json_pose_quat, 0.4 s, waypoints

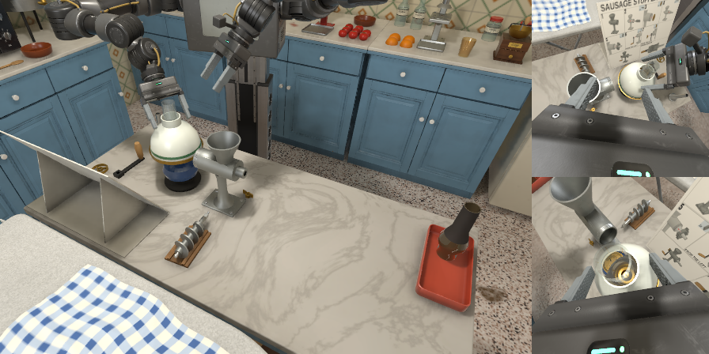R 550 -66 246, 45 48 -75, 73 -68 0, 96. L 549 77 386, 43 -50 -75, -76 -65 0, 80. Camera 1358 401 778, -74 -16 -65, -22 98 1
{"right": {"position": [0.550, -0.066, 0.246], "rotation": [0.140, -0.858, -0.375, -0.322], "gripper": 0.096}, "left": {"position": [0.549, 0.077, 0.386], "rotation": [0.148, 0.850, -0.390, 0.322], "gripper": 0.080}}

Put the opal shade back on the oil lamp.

{"right": {"position": [0.516, -0.135, 0.374], "rotation": [0.139, -0.858, -0.375, -0.322]}}
